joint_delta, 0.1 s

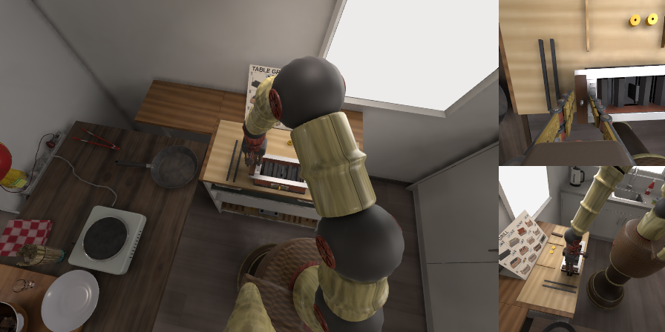R joints -41 32 28 97 -1 22 32, 444 352 130, 1 0 -100, 17 -99 0, 32. Torso joints 417. Base. Camera 34 220 1045, 38 14 -91, 36 -93 0

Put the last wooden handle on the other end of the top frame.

R506478492510501521492506 B500500500
